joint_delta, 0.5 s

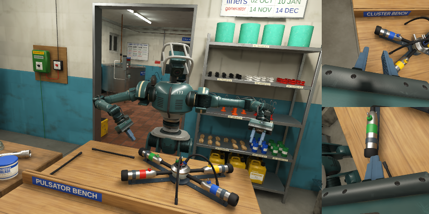R joints 45 68 -53 123 -78 66 -26, 359 -165 138, -2 63 -78, 94 -26 -24, 0. L joints 95 105 -87 104 -71 57 -26, 421 503 257, 65 -26 -71, -36 -93 1, 32. Torso joints 474. Base. Camera 1449 230 633, -95 -21 -24, -23 97 8

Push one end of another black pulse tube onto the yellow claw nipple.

R438548503491520446337528
